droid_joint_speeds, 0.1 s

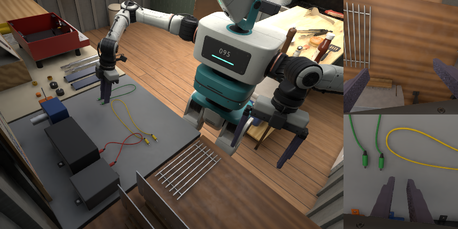R joints 99 75 -105 109 81 -75 47, 461 -395 77, 21 -4 -98, 20 98 1, 25. L joints 141 59 -118 114 -72 90 -120, 424 291 268, 21 4 -98, -17 98 0, 128. Torso joints 379. Base. Camera 895 289 775, -58 -39 -71, -63 77 9

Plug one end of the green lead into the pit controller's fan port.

[-0.14, 0.44, -0.03, 0.04, -0.08, 0.18, -0.37, 0.81, 0.00, 0.00, 0.00, 0.01, 0.00, 0.00, 0.00, 0.00, 0.000, 0.000, 0.000, 0.00]
